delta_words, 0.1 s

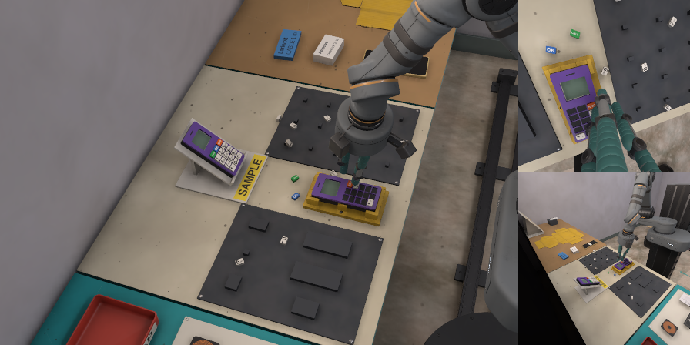R 124 995 840, -5 98 19, -16 -19 97, 24. Camera 1830, -5 76 65, 100 7 0

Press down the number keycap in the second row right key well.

R left 1 down 13 away 5 tipaway 1 open 1
